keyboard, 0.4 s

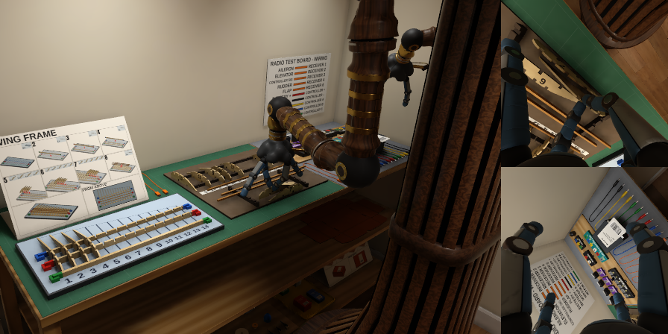R 609 391 1829, -2 77 64, -75 41 -51, 195, tips 0 -110 179, 109 0 179, 0 109 179, -109 0 179. L 115 665 1359, -1 100 0, 66 0 -75, 0, tips 0 8 177, 139 0 164, 0 -9 178, -138 0 164. Base. Camera 1483, 2 40 92, 100 -5 0

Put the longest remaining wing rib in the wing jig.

L> a41 r45 s29 q2 index -8 0 5 ring 10 0 6
